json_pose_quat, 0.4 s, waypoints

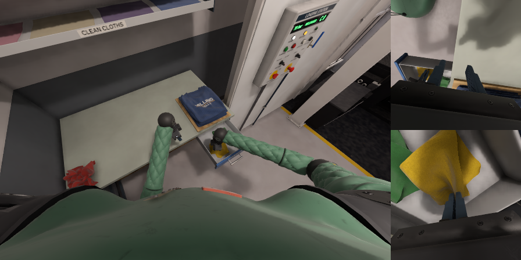R 535 -149 740, 0 7 -100, -100 -2 0, 3. L 547 109 908, 10 -19 -98, 89 45 0, 45. Base. Head 0 58. Camera 128 -3 1665, 52 0 -85, 0 -100 0
{"right": {"position": [0.535, -0.149, 0.740], "rotation": [0.024, -0.715, 0.699, 0.025], "gripper": 0.003}, "left": {"position": [0.547, 0.109, 0.908], "rotation": [0.091, 0.520, 0.848, -0.055], "gripper": 0.045}, "base": [0.000, 0.000, 0.000], "head": [-0.002, 1.013]}

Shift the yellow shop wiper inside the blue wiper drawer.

{"right": {"position": [0.543, -0.159, 0.763], "rotation": [0.024, -0.606, 0.795, 0.018], "gripper": 0.000}, "left": {"position": [0.547, 0.109, 0.907]}, "head": [-0.003, 1.010]}
